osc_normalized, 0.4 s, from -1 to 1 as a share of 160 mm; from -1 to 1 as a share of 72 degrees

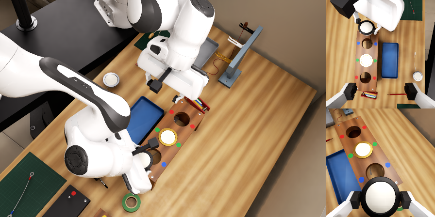R 667 -101 194, 21 61 -77, 95 -32 1, 64. L 575 55 321, 10 -42 -90, -97 -23 0, 80. Camera 865 -366 1221, -24 38 -89, 68 72 12

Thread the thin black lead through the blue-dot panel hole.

[0.000, 0.258, -0.094, -0.008, -0.025, 0.037, -0.34, 0.000, -0.001, 0.000, 0.000, 0.000, 0.000, -1.00]
